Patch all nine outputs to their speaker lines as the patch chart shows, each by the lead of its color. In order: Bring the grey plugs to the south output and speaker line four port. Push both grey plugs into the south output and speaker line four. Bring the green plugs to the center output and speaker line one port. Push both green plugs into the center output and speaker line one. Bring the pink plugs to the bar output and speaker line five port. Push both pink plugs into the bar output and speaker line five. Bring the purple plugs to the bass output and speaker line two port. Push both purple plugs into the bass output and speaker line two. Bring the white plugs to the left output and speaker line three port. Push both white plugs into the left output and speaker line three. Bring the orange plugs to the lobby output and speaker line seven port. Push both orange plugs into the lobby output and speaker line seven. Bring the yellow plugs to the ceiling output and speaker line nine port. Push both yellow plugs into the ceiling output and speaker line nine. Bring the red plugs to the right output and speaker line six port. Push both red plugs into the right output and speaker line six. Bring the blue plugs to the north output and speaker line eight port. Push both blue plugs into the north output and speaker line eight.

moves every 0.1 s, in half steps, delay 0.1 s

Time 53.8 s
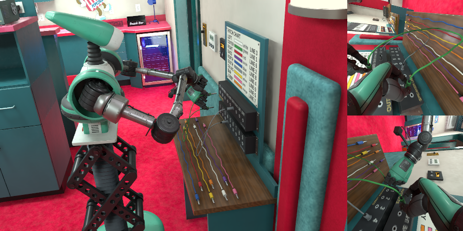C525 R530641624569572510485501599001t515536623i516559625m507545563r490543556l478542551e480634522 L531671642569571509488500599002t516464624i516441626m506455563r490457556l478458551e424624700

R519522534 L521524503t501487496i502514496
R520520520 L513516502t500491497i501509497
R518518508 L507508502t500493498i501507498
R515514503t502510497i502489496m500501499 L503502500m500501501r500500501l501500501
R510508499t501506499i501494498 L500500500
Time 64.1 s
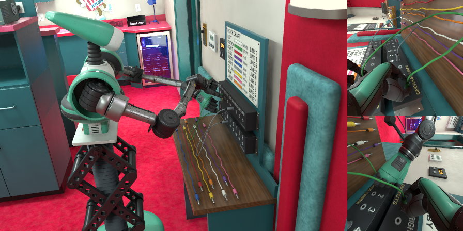C525 R547648632579560510487501599005t516533624i516561625m506545562r490543556l478541551e479635529 L545676644579560510487500599006t517468625i516439625m506455562r490457556l478459551e430631694

Rt499495500l500499503 Lt498506499i499496500r500501504l500501503
Ri499503500m500499508r500498507l501498506 Lt499504499m500501508r500502507l501502506
Rm500500505 Lt499501500m500500505
Rm500500504r500500504l500500503 Lr500500504l500500503
Rm500500502r500500502l500500502 Lm500500502r500500502l500500502
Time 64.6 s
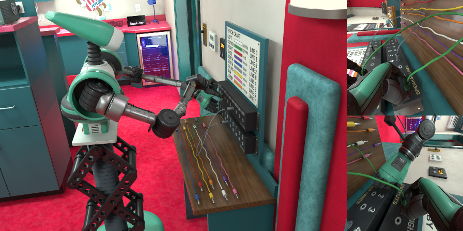C525 R546648632579560510487501599012t515528624i515566625m507544570r490541564l478540557e479635529 L545677644579560510487500599013t515473624i515434625m507456570r490459563l478460557e430631694

R497498500m500500502r500500502l500500502 L497498500m500500502r500500502l500500502
R494494500m500500502 L493492501m500500502
R487486498m500500502r500500502 L485482497m500500502r500500502
R476478497m500500502 L475472495m500500502r500501501
R459472496 L461458491m500500502
R440468491m499500502 L446446486
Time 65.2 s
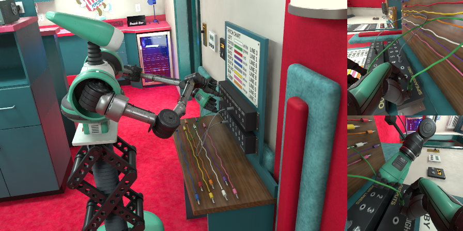C525 R543645632579560510487501599012t515528624i515566625m507544573r490541566l478540559e479635527 L541672644579560510487500599012t515473624i515434625m507457573r490460566l478461559e426627698

R431468481500502500500 L433436481
R431476469498506501500 L424428476
R445488452500514503500 L424430476500498500500
R467502431500522503500 L431440481498494501500
R488520410498528504500 L446448489497488500500
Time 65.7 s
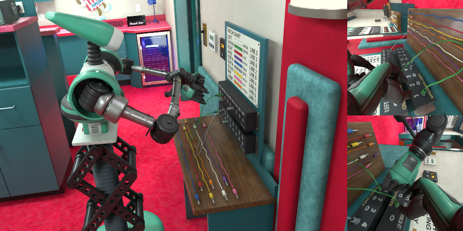C525 R526638623579561505493500600012t515528624i515567625m506543575r490541566l478540559e477639519 L522656638579560512486499599012t515473624i515434625m507457574r490460566l479461559e414616705

R500526402500530503500i500499500e479516436 L462466499497480503500
R508522396500532503500 L481488511497472505500
R510522396500534503500 L494502521497466505500
R510522396501534504500 L502506524497462505500
R510522396501534504500 L504510526498462504500e512514495
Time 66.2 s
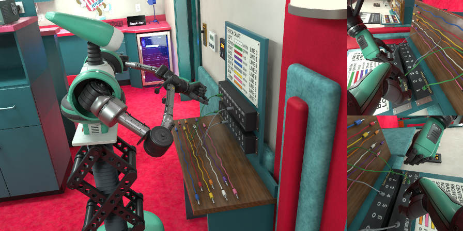C525 R527644596576563484521499598012t515528624i515566625m506543575r490541566l478540559e470643501 L515651641573562528463501593012t515473624i515434625m507457574r490460566l478461559e410615706

R510522396498534504500 L501510526497462503500e512518492
R511520393498534504500 L501510526497460503500e515526490
R511522393501534504500 L502512527497460505500
R510522396501534504500 L504510526498462504500
R510522396501534504500 L504510526498462504500
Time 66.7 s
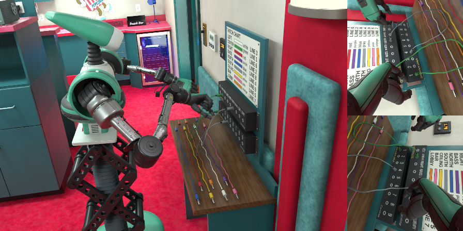C525 R529650567565567463550499587012t515528624i515566625m506543575r490541566l478540559e460642486 L515653649557566550433502574012t515473624i515434625m507457574r490460566l478461559e414622703

R510520396501534504500 L505510527498462504500
R512522397500534503500 L505514527498462504500
R512524397500532503500 L505522524498462504500
R510532401500532503500 L506538522500462503500
R511544409500532503500 L509554519500460503500
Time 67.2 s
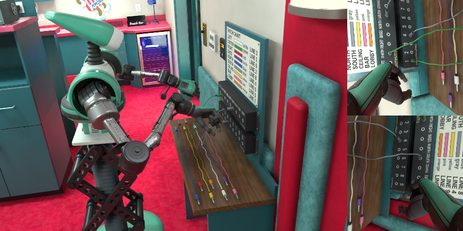C525 R531657538549569447573500568012t515528624i515566625m506543575r490541566l478540559e450639474 L516658657534569564411501546012t515472624i515434625m507457574r490460566l478461559e421631698

R512556416500534503500 L510574518500460503500
R511568421500534500500e480500486 L513590515501462502500
R511576427500532500500 L516594513503464500500
R512578431500530500500 L521592509500466500500e529544451
R514576440500530500500 L525584505500470500500
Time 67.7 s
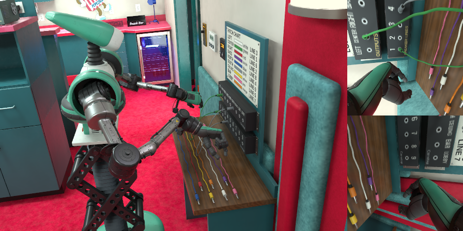C525 R534674516530570435591501543012t515528624i515566625m506543575r490541566l478540559e444639470 L518679662509569572401500512012t515472624i515434625m507457574r490460566l478461559e428645686

R518574450499528498500 L533574501500476500500
R525570468499526498500 L537564497500480500500
R532564488500524500500 L539552496500484500500
R535554504500520500500 L531540497502488499500
R535546512500516500500 L521528497500494500500
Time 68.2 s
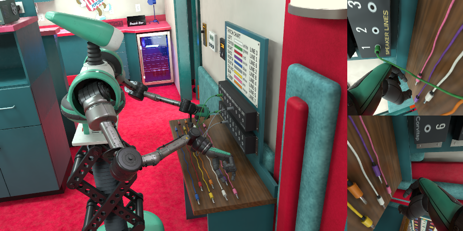C525 R540693507513570430598501519012t515528624i515566625m506543575r490541566l478540559e447648480 L527697662493569572400500491012t515472624i515434625m507457574r490460566l478461559e437651672

R527534513500510500500 L511514498500498500500
R519522510499506498500 L504504499
R510512505499504498500 L500500500
hold
hold
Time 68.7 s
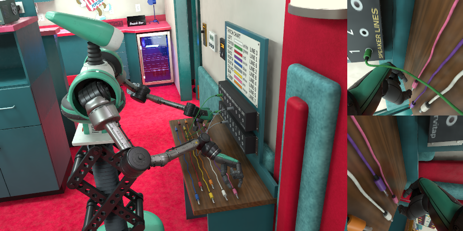C525 R545700509507570428599501510012t515528624i515566625m506543575r490541566l478540559e451651488 L529699662492569572401501489012t515472624i515434625m507457574r490460566l478461559e439652670

hold
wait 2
R503506500 L503508500
R506516500 L504516499
R507522502 L504524499500502500500
R504524502502498499500 L503526497
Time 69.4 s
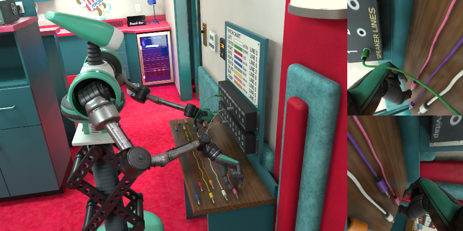C525 R545703509507569428599501511012t515528624i515566625m506543575r490541566l478540559e452652489 L530702662492569572401501489012t515472624i515434625m507457574r490460566l478461559e439652669

R500522500 L499522498
R496516498 L496514498
R493508498 L494508500
L494504500
R497502500
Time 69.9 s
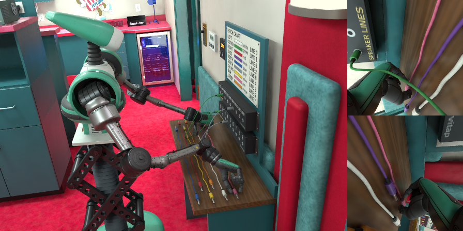C525 R545707509508570429599501512011t514528624i515566625m506543575r490541566l478540559e451653489 L529706662493569572401501490012t514472624i515434625m507457574r490460566l478461559e438653668

hold
Rt501502500i500497500 Lt501498500i500502500
Rt501504500i501495500 Lt501496500i500504500
R499502498
Rt501504500i501493500 L498504501t501496500i501505500
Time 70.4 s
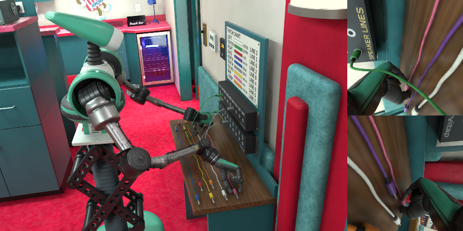C525 R545707509508570429599500512009t514530624i515565626m506543575r490541566l478540559e451653489 L529706661493569572401501490010t514470624i515434626m507457574r490460566l478461559e438653668

Rt501504500i501493500 Lt501496500i501506500
Rt500504500i501493499 Li501506500
Rt500504500i501491499 Lt500496500i501508499
Rt500504500i501491499 Lt500496500i501509499
Rt500503499i501493498m500500499r500500499 Lt500496500i501509499
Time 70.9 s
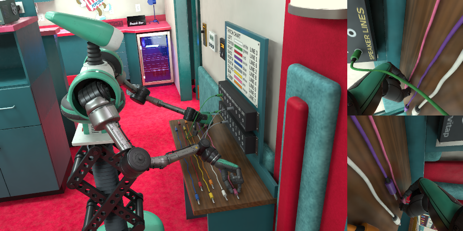C525 R545706509508570429599500512003t515534625i515561627m506544575r490541566l478540559e451653489 L529706662493569572401501490003t515466624i515438626m507457574r490460566l478461559e438653668

Rt501508497i502488496m500500497r500500497l501500499 Lt501498499i501506498
Rt502514495i503484493l501500497 Lt501493497i502511496m500500498r500499499l501500499
Ri503484494m500500497r500500497 Lt502488496i503516494m500500497r500500497l501500497
Rt502515495i503483494m501500497r500500497 Lt502486495i503516494
R497500500m501500497r500500497l500500498 L497500500t501487496i503516494m500500497r500500497
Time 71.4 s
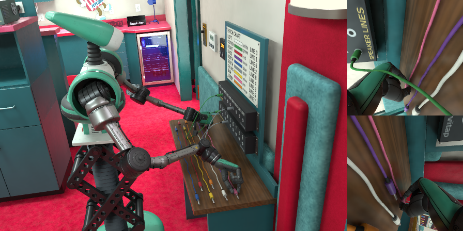C525 R545706509508570429599500512001t515535624i516559626m506544572r490541563l479540556e451653489 L529706662494569572401502490001t515464624i515440626m507456572r490460564l479461557e438653668

R497494500m500500497r500500497l500500498 L497494500m500500497r500500497l500500498
R500482500m500500497r500500497l500501498 L498484501m500500497l501500498
R502472499t501510497i502488496m500500497l500501498 L498472501t501491497i501511497m500500497r500500497l501499498
R500462500t500506498i501492497m500500497r500501497l500501498 L500462500t501494498i501507498m500500497r500499497l500499498
R500458500t501507498m500500497 L500458500m500500497e506486513
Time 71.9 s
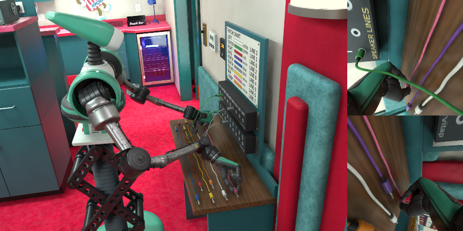C525 R545702509508570429599501512001t515535624i516558626m507544567r490541559l479541553e451652488 L529702662493569572401501490001t515465624i516441626m507456568r490460560l479460554e438652670

R500470500i501492498r499501499 L500470500i501507498l500499498
Lt500493498m500499499r500499499
hold
R500500500
hold
